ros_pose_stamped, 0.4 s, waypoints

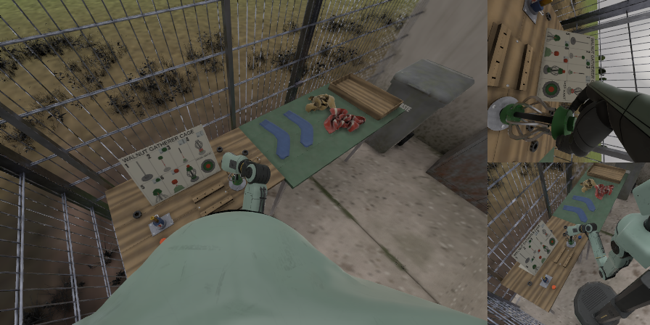R 579 -21 219, 65 -23 -72, 33 94 -1, 32, tips 20 22 148, 20 92 150, 8 54 76, -14 51 68. Base. Camera 101 -8 929, 55 -6 -83, -10 -99 0
pose: {position: {x: 0.5786, y: -0.0212, z: 0.2191}, orientation: {x: 0.155, y: 0.915, z: -0.065, w: 0.366}}
gripper: {position: 0.0322}
thumb: {thumb_x: 0.0197, thumb_y: 0.0219, thumb_z: 0.1485}
index: {index_x: 0.0202, index_y: 0.0922, index_z: 0.1498}
middle: {middle_x: 0.0082, middle_y: 0.0540, middle_z: 0.0762}
ring: {ring_x: -0.0136, ring_y: 0.0515, ring_z: 0.0676}
base: {forward: 0.0000, left: 0.0000, turn_left: 0.000}

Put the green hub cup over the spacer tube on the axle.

pose: {position: {x: 0.5787, y: -0.0210, z: 0.2100}, orientation: {x: 0.155, y: 0.915, z: -0.065, w: 0.367}}
gripper: {position: 0.0168}
thumb: {thumb_x: 0.0217, thumb_y: 0.0494, thumb_z: 0.1421}
index: {index_x: 0.0235, index_y: 0.0641, index_z: 0.1437}
middle: {middle_x: 0.0082, middle_y: 0.0535, middle_z: 0.0764}
ring: {ring_x: -0.0136, ring_y: 0.0515, ring_z: 0.0675}
